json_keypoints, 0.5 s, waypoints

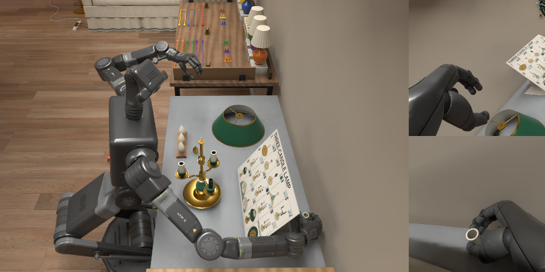R 674 -344 36, 16 82 -55, 98 -19 0, 19, tips 15 29 124, 24 62 125, 7 63 125, -10 41 57, -21 40 52. L 364 372 314, 48 -52 -71, -48 52 -71, 40, tips 15 -19 125, 23 -74 126, 6 -74 125, -10 -40 66, -21 -39 60. Base. Camera 110 -982 1197, 16 71 -69, 98 -22 0
{"right": {"points": [654.7, -442.1, 101.4, 655.3, -339.7, 35.8, 693.3, -347.3, 35.8], "thumb": [15.2, 29.1, 124.1], "index": [23.9, 62.3, 125.4], "middle": [6.9, 63.5, 125.4], "ring": [-10.1, 41.2, 56.6], "little": [-21.3, 40.3, 51.7]}, "left": {"points": [306.1, 434.7, 398.6, 349.7, 387.9, 292.8, 378.5, 357.1, 335.1], "thumb": [14.9, -19.4, 124.7], "index": [23.3, -74.2, 125.9], "middle": [6.3, -74.0, 125.5], "ring": [-9.7, -40.2, 66.2], "little": [-21.0, -39.3, 59.7]}, "base": [0.0, 0.0, 0.000]}

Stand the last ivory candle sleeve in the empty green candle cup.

{"right": {"points": [654.1, -445.6, 108.9, 662.0, -344.7, 43.3, 685.5, -349.4, 43.3], "thumb": [16.0, 42.4, 120.7], "index": [22.7, 55.6, 123.4], "middle": [6.0, 57.7, 123.2], "ring": [-10.2, 43.2, 55.6], "little": [-21.3, 41.4, 50.6]}, "left": {"points": [306.2, 434.4, 398.7, 349.8, 387.6, 292.9, 378.6, 356.8, 335.2], "thumb": [15.1, -19.7, 124.7], "index": [23.3, -73.7, 125.9], "middle": [6.3, -74.1, 125.4], "ring": [-9.8, -40.8, 65.5], "little": [-21.7, -39.3, 59.2]}, "base": [0.1, 0.0, 0.000]}
